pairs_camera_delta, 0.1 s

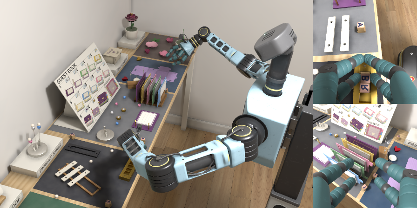R 80 -241 1915, -80 58 15, -28 -58 76, 33, tips 19 -24 131, 19 24 131, -19 24 131, -19 -24 131. L -85 202 1563, 10 29 95, 93 30 -19, 0, tips 19 5 131, 19 -8 130, -19 -14 131, -19 16 131. Base. Camera 1147, 4 -80 -59

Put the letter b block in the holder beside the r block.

R: position x=+0 y=+0 z=+0 grip=-1 thumb thumb_x=+0 thumb_y=+0 thumb_z=+0 index index_x=+0 index_y=+0 index_z=+0 middle middle_x=+0 middle_y=+0 middle_z=+0 ring ring_x=+0 ring_y=+0 ring_z=+0 | L: position x=+1 y=+2 z=+2 rotation rx=-1.7 ry=+0.3 rz=-0.5 thumb thumb_x=+0 thumb_y=-2 thumb_z=-1 index index_x=+0 index_y=+3 index_z=-1 middle middle_x=+0 middle_y=+6 middle_z=-2 ring ring_x=+0 ring_y=-6 ring_z=-2
